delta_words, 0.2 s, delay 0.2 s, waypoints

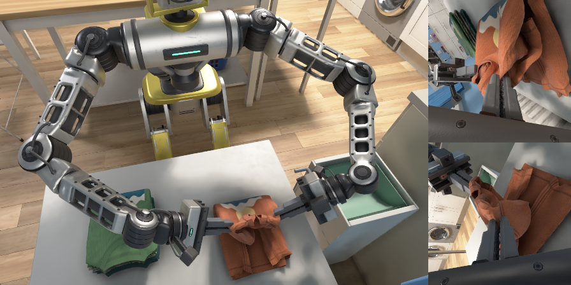R 36 629 240, 86 47 21, -20 68 -71, 4. L 168 629 273, -86 47 -21, 50 67 -54, 3. Base. Camera 1439, 1 79 62, 100 -1 0

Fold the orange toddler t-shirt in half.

R down 1 near 2 tipaway 1 cw 1 tipright 2 open 2 L right 2 down 2 near 2 ccw 1 tipleft 2 close 3 B500500500
